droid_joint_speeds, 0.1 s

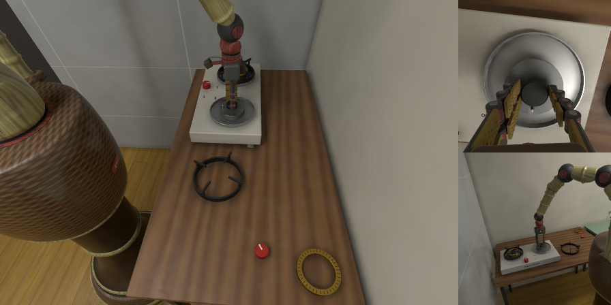R joints -30 39 34 76 0 31 30, 574 309 927, 0 0 -100, 1 -100 0, 44. Torso joints 410. Base. Camera 531 -429 1501, 2 64 -77, 100 -6 -3

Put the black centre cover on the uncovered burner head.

[0.00, 0.04, 0.01, -0.02, 0.00, -0.02, 0.00, 0.74, 0.000, 0.000, 0.000, 0.00]
